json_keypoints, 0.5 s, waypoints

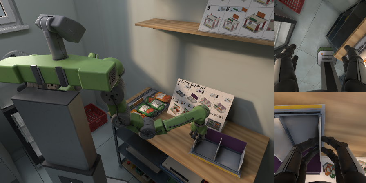R 251 -657 79, 21 -9 -97, 38 92 0, 0, tips 18 -8 146, 18 8 146, -18 8 147, -18 -8 147. L 611 172 186, 0 0 -100, 0 -100 0, 126, tips 18 74 147, 18 -74 147, -18 -74 147, -18 74 147. Base. Camera -556 -487 931, 81 22 -54, 22 -97 -5
{"right": {"points": [225.8, -646.1, 196.1, 247.0, -666.1, 79.3, 254.7, -647.5, 79.2], "thumb": [18.0, -7.7, 146.5], "index": [18.4, 8.5, 146.1], "middle": [-18.4, 8.2, 147.1], "ring": [-18.4, -7.8, 147.0]}, "left": {"points": [611.5, 172.4, 306.1, 611.4, 99.4, 186.0, 611.3, 245.5, 186.1], "thumb": [18.4, 74.0, 146.6], "index": [18.4, -74.1, 146.5], "middle": [-18.4, -74.1, 146.5], "ring": [-18.4, 74.1, 146.5]}, "base": [0.0, 0.0, 0.000]}

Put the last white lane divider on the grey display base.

{"right": {"points": [226.2, -646.6, 195.1, 241.8, -676.1, 77.9, 258.1, -636.8, 77.9], "thumb": [17.9, -21.3, 146.4], "index": [18.4, 21.8, 146.2], "middle": [-18.4, 22.2, 146.2], "ring": [-18.4, -22.2, 146.1]}, "left": {"points": [612.0, 171.6, 305.9, 611.8, 98.7, 185.8, 611.8, 244.8, 185.9]}, "base": [0.1, 0.0, 0.000]}
